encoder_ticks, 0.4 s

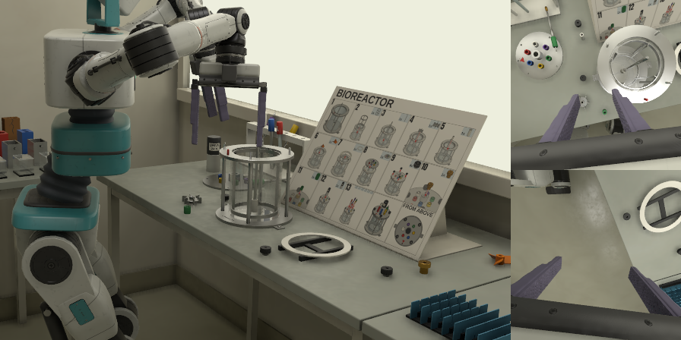R joints 130 65 -108 122 -73 111 -26, 339 -346 281, -5 -25 -97, 98 -17 0, 128. L joints 125 24 -100 118 108 -84 110, 373 71 267, 23 7 -97, 33 -94 1, 62. Torso joints 349. Base. Camera 108 -1902 607, 18 95 -24, 98 -18 4
3532,2787,815,3431,1221,3309,1750,128,3473,2323,911,3394,3272,1091,3297,62,349,0,0,2048

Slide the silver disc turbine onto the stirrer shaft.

3533,2786,816,3430,1222,3311,1751,128,3398,2378,821,3497,3204,1181,3422,62,348,0,0,2048
